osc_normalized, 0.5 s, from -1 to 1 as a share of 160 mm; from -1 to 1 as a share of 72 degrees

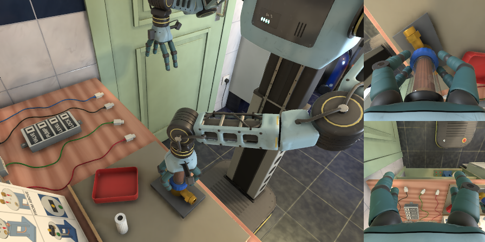R 252 -367 235, 0 0 -100, 0 100 0, 112, tips 19 -66 131, 19 66 131, -19 66 131, -19 -66 131. L 481 20 84, 0 0 -100, 90 -44 0, 51, tips 18 34 131, 19 -34 131, -19 -33 131, -19 33 131. Base. Camera 763 298 688, -51 -52 -68, -75 66 7

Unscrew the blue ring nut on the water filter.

[0.000, 0.000, 0.000, 0.000, 0.000, 0.000, -1.00, 0.000, 0.000, 0.000, 0.000, 0.000, 0.000, 0.000, 0.000, 0.000, 0.000, 0.000, 0.000, 0.001, -0.002, -0.004, 0.001, 0.001, 0.233, 0.50, 0.000, -0.046, -0.005, 0.000, 0.048, -0.005, 0.000, 0.045, -0.005, 0.000, -0.048, -0.006, 0.000, 0.000, 0.000]
